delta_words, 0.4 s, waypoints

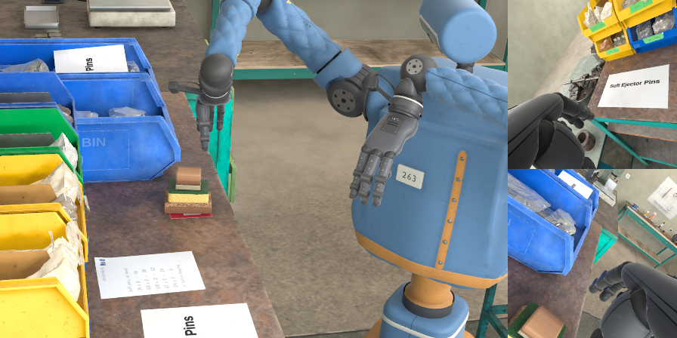R -61 783 1765, 0 100 1, -5 -1 100, 88, tips 17 -5 123, 28 99 125, 6 99 125, -17 99 121. L 271 705 1414, 0 100 0, 54 0 84, 96, tips 17 13 122, 29 -106 123, 6 -107 125, -18 -107 121. Camera 980, 3 44 90, 100 -6 0

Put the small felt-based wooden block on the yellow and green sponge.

done
